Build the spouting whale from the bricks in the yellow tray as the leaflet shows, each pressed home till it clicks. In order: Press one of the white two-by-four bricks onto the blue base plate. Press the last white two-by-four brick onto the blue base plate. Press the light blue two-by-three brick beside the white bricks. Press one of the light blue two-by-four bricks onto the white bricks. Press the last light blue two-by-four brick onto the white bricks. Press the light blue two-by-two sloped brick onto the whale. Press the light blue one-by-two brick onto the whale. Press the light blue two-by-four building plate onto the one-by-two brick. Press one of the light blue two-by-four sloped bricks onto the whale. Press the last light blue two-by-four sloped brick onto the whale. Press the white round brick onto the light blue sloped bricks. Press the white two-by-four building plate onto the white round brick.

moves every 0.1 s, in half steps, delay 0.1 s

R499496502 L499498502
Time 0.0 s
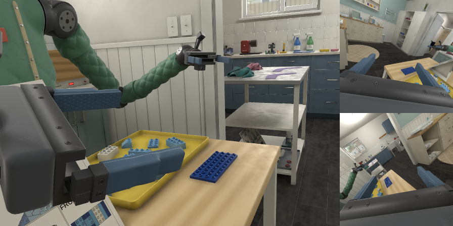C514 R492520321579512560554533423110e327480292 L539519501541507409409493459110e426567623

R499490502 L499492502
R499476502e510484499 L499478502e508482498
R497460501e510468499 L498462503e506464497
R497452501e512458500 L496452502e506454497
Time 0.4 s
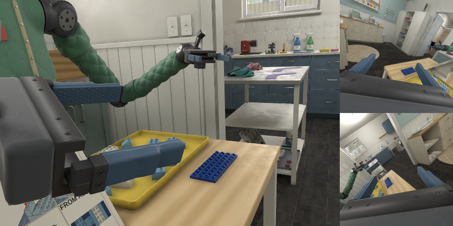C514 R492517321579512560554533423110e326479292 L539517501541507409409492459110e426566624

R496458502e512460500 L496456502e505458496
R499470502e513472501 L499470502e508470495
Le506486497
hold
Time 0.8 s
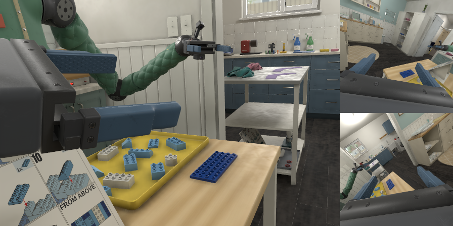C514 R492510321579512560554533423110e326470292 L538509501541507409409493459110e426557623

hold
R498494503
hold
B499499503
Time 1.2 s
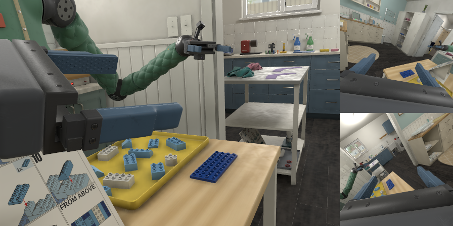C514 R492511321579512560554533423110e327470292 L539509501541507409409492459110e426557623

B495493514
B489484530
B483474546
B480468557
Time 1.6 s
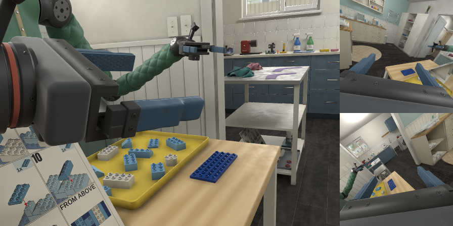C514 R498511328575512565559533426110e332470290 L533510511546507411412492454110e416557625

B477464565
B477464567
B479467562
B482473551
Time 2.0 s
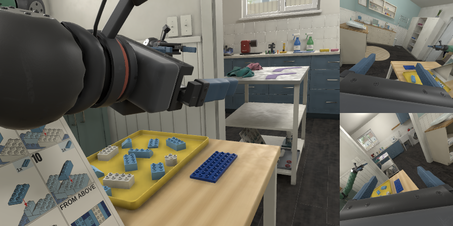C514 R509510348562512578571533438110e353470282 L510509535561507421422493438110e377557627

B487481536
B494491517
hold
hold
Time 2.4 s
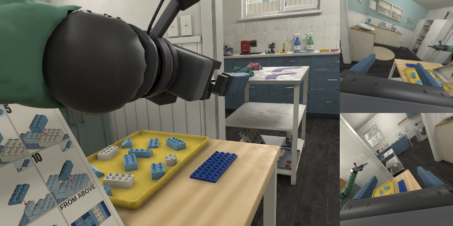C514 R514511359555512583576533445110e367470279 L499509545568507427427493432110e354557624

hold
hold
hold
hold
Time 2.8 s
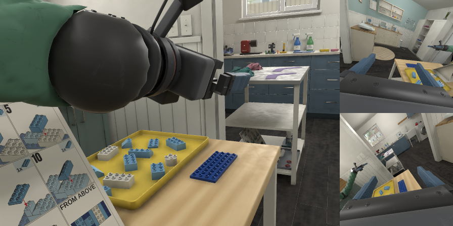C514 R514510359555512583576533445110e367470279 L499509545568507427427492432110e353557624

hold
hold
hold
hold
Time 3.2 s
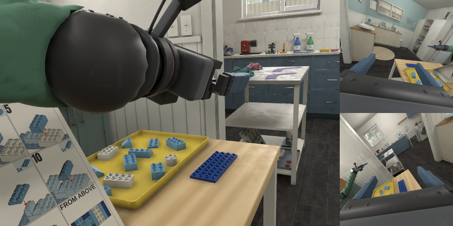C514 R514511359555512583576533445110e366470279 L499509545568507427427492432110e353557624

L489502484504498505468
L480506463512498512500
L469514435523496520500e534454541
L463520418530494527500e558460532
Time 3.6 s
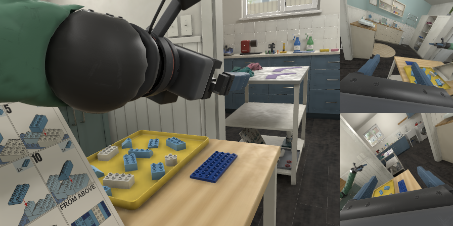C514 R514510359555512583576533444110e366470279 L497511540568515428428492431078e354553627

L459524408533492531500
L459524408535490535500
L460524414534490534500e624448517
L465522426528490531500e626444514
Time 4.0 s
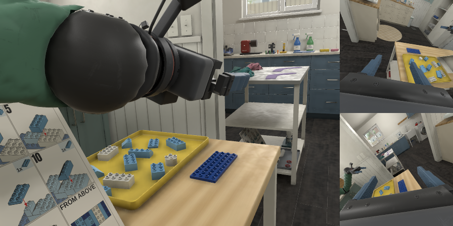C514 R514511359555512583576533444110e366470279 L489516520565546440435494425078e368547631

L466522436525492529500
L468522437523492528500
L465524429523492528500
L462528419523492528500
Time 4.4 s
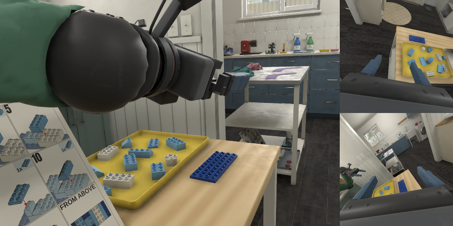C514 R514510359555512583576533445110e366470279 L483522506557568455441496419078e392541629

L457532412522490529500
L451538402520488528500
L446544391518486525500e596552357
L443550388513484517500e594514388
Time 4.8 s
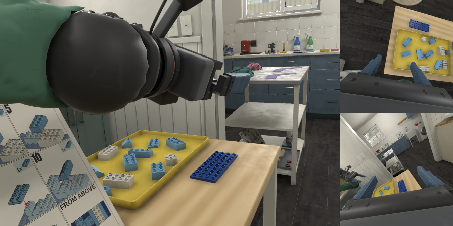C514 R514511359555512583576533445110e366470279 L474530486545584471449498414078e415550607

L443554388507484511500e597474425
L446560391502486501500e594454446
L447566397499486495500e585456446
L448574402494488490500e576456445
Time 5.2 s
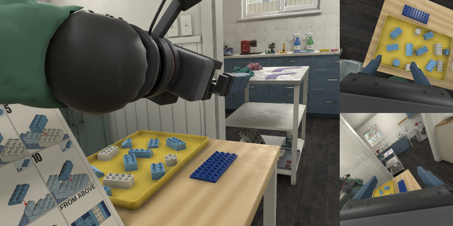C514 R514511359555512583576533445110e366470279 L463542463544587480459500409078e435548588

L453580410492490486500e572454445
L463582432491492483500e560456454
L471580451493494484500e548462461
L483562474494496490500e553444473
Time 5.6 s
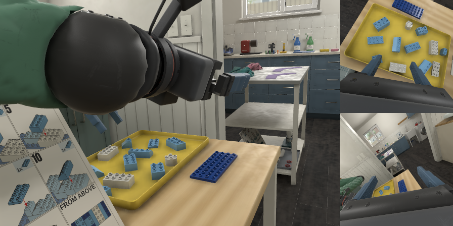C514 R514511359555512583576533445110e366470278 L454559445556581481467501406078e450539577

L492542490497498494500e564420482
L497522501e546438490
Le518474497
hold
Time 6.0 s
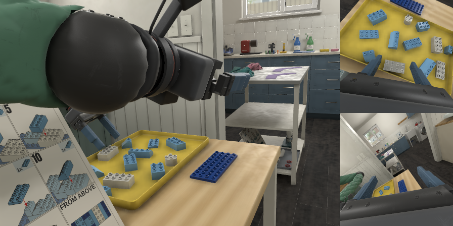C514 R514511359555512583576533445110e366470279 L453567443560578481468501405078e460527572

hold
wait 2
L498496503
hold
hold
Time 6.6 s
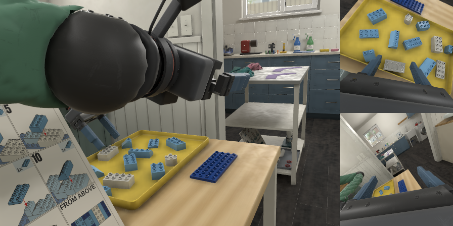C514 R514511359555512583576533445110e366470278 L453567443559578480468500405078e460527572

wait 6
L497506501e509488496
L498518499498498499500e518476492
L500530500e526464487
L499534502e530458485
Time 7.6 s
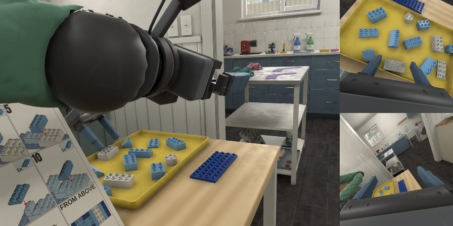C514 R514510359555512583576533444110e366470278 L453569443559578480468500405078e462524572

L496526502e523466485
L496512502500500500460e514480492
L498502503499500502460
L499498502499500502460
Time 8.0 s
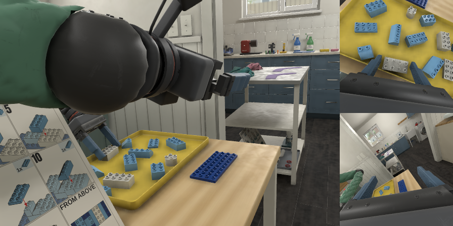C514 R514511359555512583576533445110e366470279 L453575443560578480469500405078e466518569

L499498502502500501460
L499498502500500500490
L499498502500500500490
L499496502500500500490
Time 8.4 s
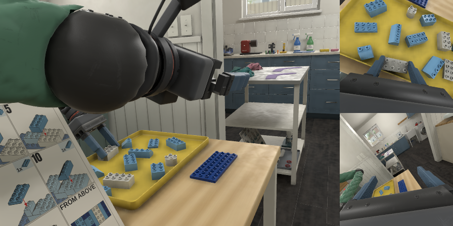C514 R514510359555512583576533445110e366470278 L453575443559578480469500405063e466518569

L499480502
L504462500
L532452493500502500500e516464500
L565452485500504500500e521450503
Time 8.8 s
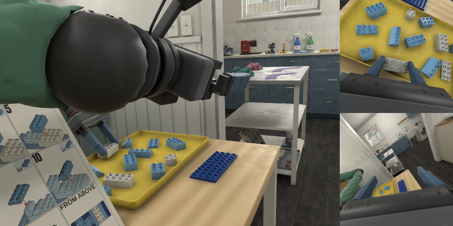C514 R514511359555512583576533445110e366470278 L453571443559578480469500405063e467517569

L598462476500506500500e521446508
L618474472500510500500e517450507
L624486471498512499500e515454506
L628490471498512499500e514460499
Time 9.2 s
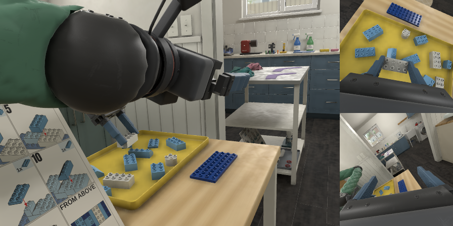C514 R514511359555512583576533445110e366470278 L472564438558578478465500406063e471506571

L626498472498512499500e513468494
L628502471500514500500e514474485
L629508469500514500500e514480476
L619514470498512499500e513490470
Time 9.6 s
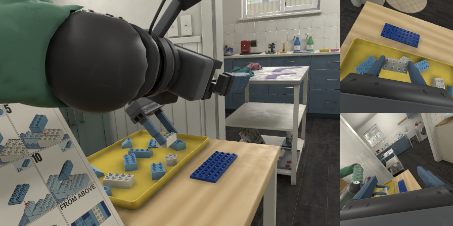C514 R514510359555512583576533444110e366470278 L499564431556578473456500410063e474498570

L605520476498510499500e511496465
L586524481498508499500e510504464
L555526489
L529526494
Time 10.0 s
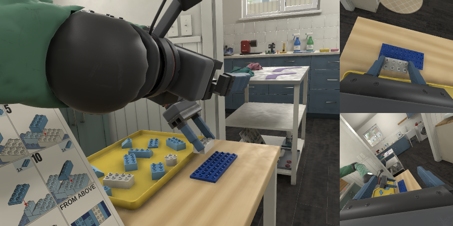C514 R514511359555512583576533445110e366470278 L522568425554578469450500413063e476496565

L510516499501502498500
hold
hold
hold
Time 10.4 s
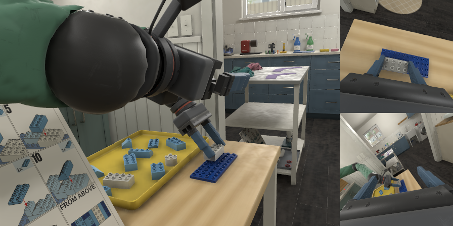C514 R514510359555512583576533445110e366470278 L526572424554578468449500414063e476498563

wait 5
L498500503
L500502504
L500502504
L499500502
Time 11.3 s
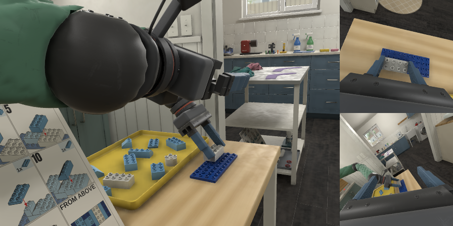C514 R514510359555512583576533445110e366470278 L526572425554578468449500414063e476498563

L497500501
L497504501
L499512502499500502500
L499522502501500503500
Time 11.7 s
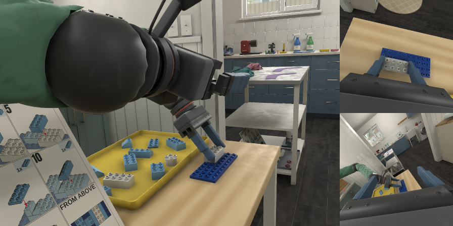C514 R514510359555512583576533445110e366470278 L526573424554578468449500414063e476499563

L498534503502500504500
L498542503504500505500e503514476
L498538503503500506500
L498540503
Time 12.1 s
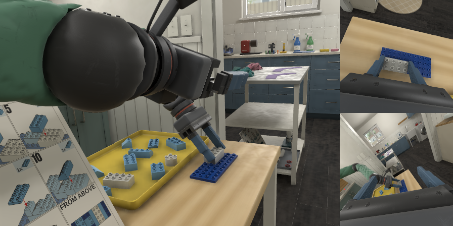C514 R513510359555512583576533445110e366470279 L526574424554578468449500414063e476499562

hold
hold
L498520503501500503500
L498504503500500500513
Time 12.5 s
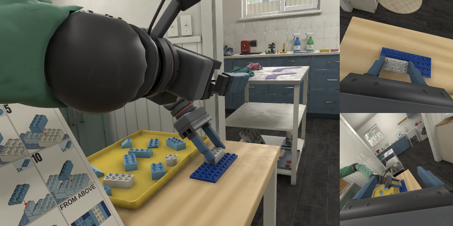C514 R514511359555512583576533445110e367470279 L526574424554578468449500414063e476499562

L498500503
hold
hold
L495492501
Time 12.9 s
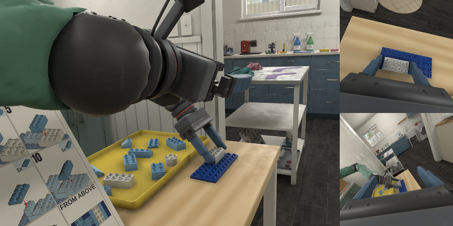C514 R514511359555512583576533444110e366470278 L527575424554578468449500414076e476500563

L495476501
L489460498500502500500e507480492
L462452485500512500500e509474493
L428454469498528499503e508476495
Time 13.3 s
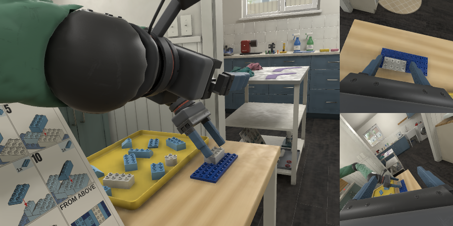C514 R514510359555512583576533444110e366470278 L525569424553578467448500415076e476497564

L403466459498546499500e507474500
L398474456498560499500
L403486457498566499500
L404492458498570499500e513460487
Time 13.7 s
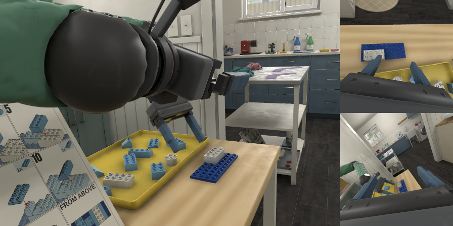C514 R514510359555512583576533445110e366470278 L506563415540577451422500438079e477491565

L408496462497570501500e518444473
L408496462497568501500e522432459
L406500463497568501500e524428444
L402502461497568501500e525424426
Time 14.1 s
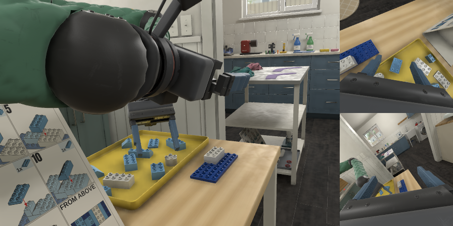C514 R514510359555512583576533445110e366470278 L487563407512577437402500482079e480481562

L406506463497560501500e521442422
L415508466497550501500e515468427
L435512476500534500500
L455512485500522500500
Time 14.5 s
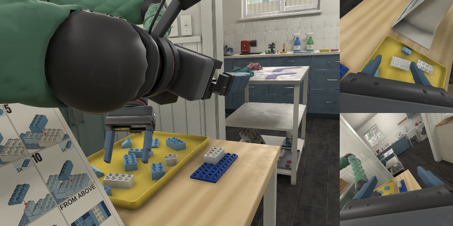C514 R514510359555512583576533445110e366470278 L469565399486576436402500521079e484468549

L475506495
L490502501
hold
hold
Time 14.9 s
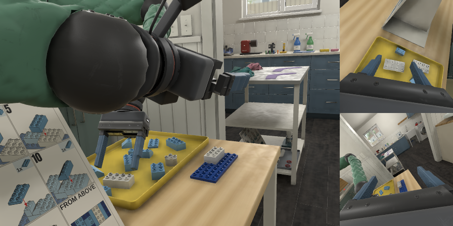C514 R514510359555512583576533445110e366470278 L465567398482576437404500528079e485469546

L495508501500502500500
L492518502
L494526503
L496526502
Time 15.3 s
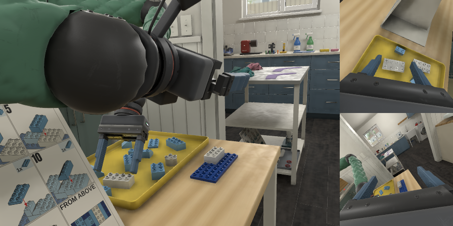C514 R514510359555512583576533445110e366470278 L464569397481576437404500529079e484471545

L496524502
L499518502e500518488
L499510502
L496504502500500500460
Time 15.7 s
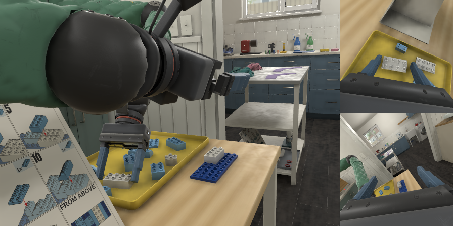C514 R514510359555512583576533445110e366470278 L465574397481576437404500528079e484475544

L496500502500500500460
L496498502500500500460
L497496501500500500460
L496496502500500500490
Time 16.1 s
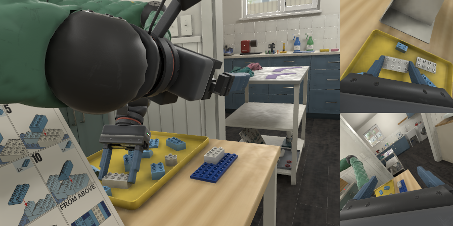C514 R514510359555512583576533445110e366470278 L464575398481576437404500529063e484475544

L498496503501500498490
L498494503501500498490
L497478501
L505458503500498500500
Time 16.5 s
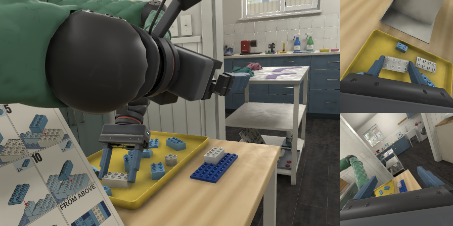C514 R514510359555512583576533445110e366470278 L464574398481576438404500529063e484474544

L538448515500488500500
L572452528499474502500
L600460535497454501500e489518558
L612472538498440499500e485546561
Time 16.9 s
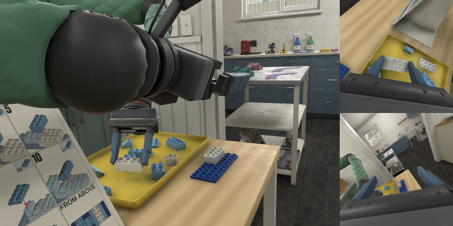C514 R514510359555512583576533445110e366470278 L475565401489576436401499516063e484469549

L613484541501432498490
L606488537500430500490
L603494535500428500490
L600498535499430497500e487564506
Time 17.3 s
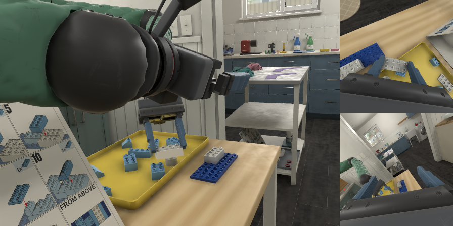C514 R514510359555512583576533444110e366470278 L498562409520576438405499469062e480479562

L602500537499432497500
L605502539501432498500
L599510537500440500500e499536474
L591514535500448500500e507512465
